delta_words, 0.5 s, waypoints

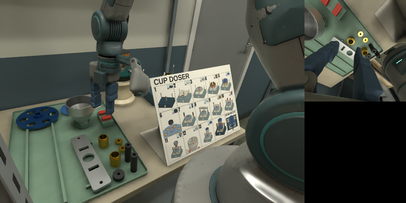R -117 319 472, -4 100 -9, 87 -1 -50, 44. Base. Camera 483, 4 50 86, 100 -8 0

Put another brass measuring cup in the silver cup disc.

R left 5 down 133 near 11 tipnear 1 ccw 5 tipleft 1 close 1 B500500500
